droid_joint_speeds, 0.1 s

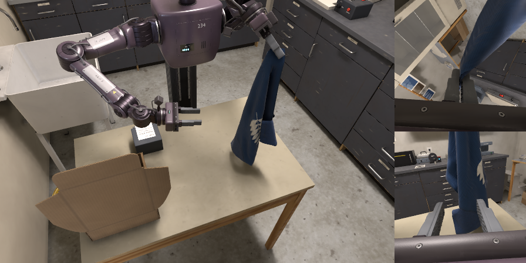R joints 97 73 -120 111 11 38 78, 506 -116 1059, 25 96 -9, 97 -25 -1, 50. L joints 156 0 -127 76 -81 18 35, 601 107 1334, 69 38 -61, -71 51 -49, 3. Torso joints 702. Base. Camera 1176 -356 1759, -63 23 -74, 33 94 0

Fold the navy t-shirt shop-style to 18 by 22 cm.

[0.00, 0.00, 0.00, -0.01, 0.00, 0.00, 0.00, 0.54, -0.11, 0.12, 0.14, -0.14, 0.02, 0.03, 0.45, 1.00, 0.000, 0.000, 0.000, 0.00]
